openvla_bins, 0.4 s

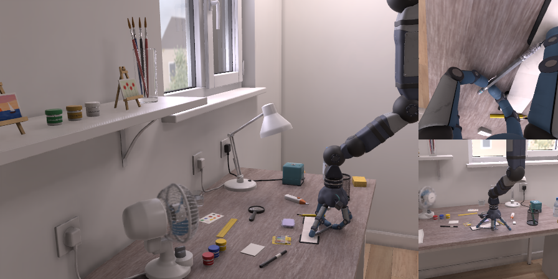R 415 300 1433, 3 98 20, -65 -14 75, 7, tips 0 -11 131, 112 0 131, 0 11 132, -110 0 133. Base. Camera 599, -3 -98 -20

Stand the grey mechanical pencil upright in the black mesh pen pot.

128 121 127 127 128 127 0 128 128 128 126 128 130 128 128 128 129 128 129 128 128 128
